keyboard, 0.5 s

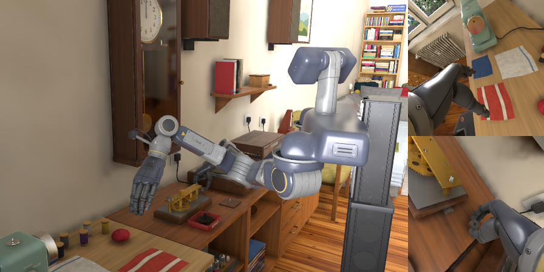R 6 679 1703, 0 100 0, -100 0 3, 18, tips 15 30 124, 25 63 125, 7 64 125, -10 40 59, -21 40 53. L -179 461 1047, -7 99 14, 32 -11 94, 96, tips 15 12 123, 21 -106 124, 4 -106 125, -13 -107 122, -28 -104 102. Base. Camera 709, 0 24 97, 100 -2 0

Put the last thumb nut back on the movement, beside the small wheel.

R> a9 r87 s38 q25 x15 thumb -1 -3 1 index 0 2 1 middle 0 2 1 ring 0 1 -1 little -1 2 -2
